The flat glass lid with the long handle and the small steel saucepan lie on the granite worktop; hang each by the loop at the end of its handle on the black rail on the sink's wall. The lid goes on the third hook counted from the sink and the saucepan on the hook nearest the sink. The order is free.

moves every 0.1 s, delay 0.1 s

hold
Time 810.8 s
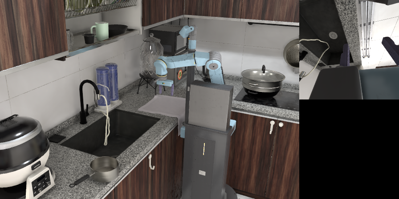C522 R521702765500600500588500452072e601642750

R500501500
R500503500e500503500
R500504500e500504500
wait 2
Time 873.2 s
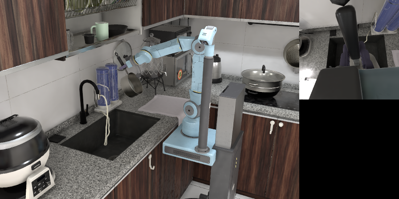C522 R457654755420552530534500594021e573609717

B500434500
B500434500
B499435500
B499436501
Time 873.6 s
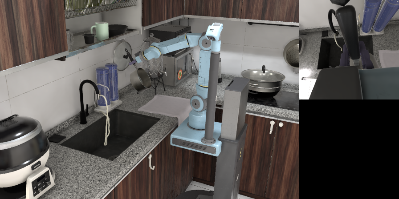C522 R470654780420552530534500594021e587609743

B500439501
B500445500
B499450500
B499457500
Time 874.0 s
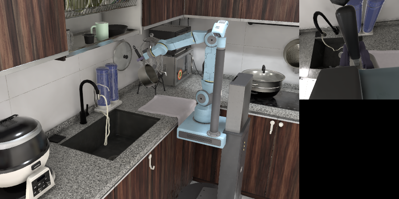C522 R483654803420552529534500594021e600609767

B500464500
B500472500
B499479500
B500489500
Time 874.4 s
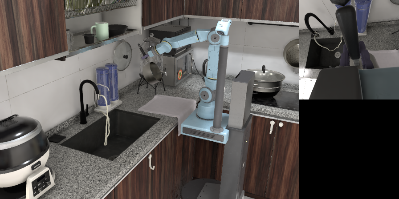C522 R490654816420552529534500594021e608609781

hold
hold
hold
hold
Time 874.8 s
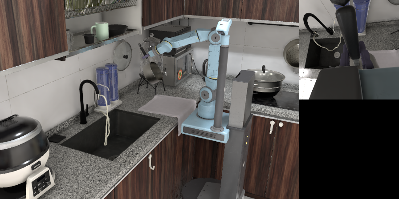C522 R490654817420552529534500594021e609609784

hold
hold
hold
hold
hold
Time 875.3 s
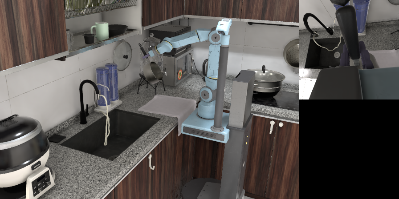C522 R490654817420552529534500594021e609609784

R498499506
R496498514500501500500
R493498523
R491497528500502500500
